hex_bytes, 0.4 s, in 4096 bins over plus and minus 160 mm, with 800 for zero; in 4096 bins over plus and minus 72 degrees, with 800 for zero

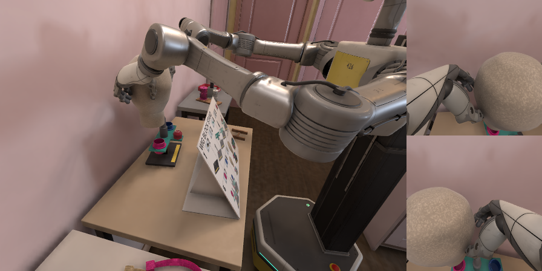R -163 214 754, -19 83 -53, -95 -1 32, 56, tips 13 15 133, 25 87 135, 6 86 136, -11 87 131. L -188 213 608, 1 83 56, 100 0 -1, 56, tips 13 -14 134, 25 -86 135, 6 -87 136, -11 -87 131. Base. Camera 558, 3 50 86, 100 -5 0

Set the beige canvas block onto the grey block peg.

60182C5948008008009B780280480D800800800800800800800800800AEB8C38FA8008008009AB80080080081280D802800800800800800800800800800
